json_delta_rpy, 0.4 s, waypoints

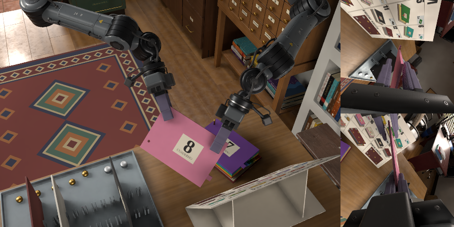R 586 -57 332, 71 28 -64, 70 -22 68, 9. L 667 75 285, 52 -48 -71, 71 -21 67, 28. Base. Camera 1271 -58 1081, -68 1 -73, 3 100 -2

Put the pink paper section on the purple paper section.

{"right": {"position": {"x": -0.1, "y": 0.3, "z": 0.4}, "rotation": {"roll": 0.5, "pitch": 0.0, "yaw": -0.1}, "grip": 0.00}, "left": {"position": {"x": -0.1, "y": 0.1, "z": 0.7}, "rotation": {"roll": 0.0, "pitch": -0.2, "yaw": 0.0}, "grip": 0.00}, "base": {"forward": 0.0, "left": 0.1, "turn_left": 0.0}}
